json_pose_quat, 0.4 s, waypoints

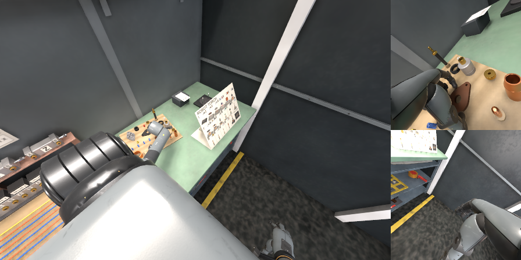R 294 -197 886, 1 1 -100, 100 0 1, 96, tips 17 -13 122, 29 106 123, 6 107 125, -18 107 121. L 382 616 828, 0 0 -100, -44 -90 0, 38, tips 17 -9 115, 27 -83 116, 6 -43 75, -13 -40 67. Base. Head 40 52. Camera 108 49 1599, 48 40 -78, 64 -77 0
{"right": {"position": [0.294, -0.197, 0.886], "rotation": [0.000, 0.707, 0.707, 0.005], "gripper": 0.096, "thumb": [0.017, -0.013, 0.122], "index": [0.029, 0.106, 0.123], "middle": [0.006, 0.107, 0.125], "ring": [-0.018, 0.107, 0.121]}, "left": {"position": [0.382, 0.616, 0.828], "rotation": [0.000, 0.974, -0.225, -0.001], "gripper": 0.038, "thumb": [0.017, -0.009, 0.115], "index": [0.027, -0.083, 0.116], "middle": [0.006, -0.043, 0.075], "ring": [-0.013, -0.040, 0.067]}, "base": [0.000, 0.000, 0.000], "head": [0.698, 0.900]}

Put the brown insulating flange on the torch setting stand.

{"right": {"position": [0.293, -0.197, 0.886], "index": [0.029, 0.106, 0.124]}, "left": {"position": [0.381, 0.616, 0.812], "index": [0.028, -0.083, 0.116]}}
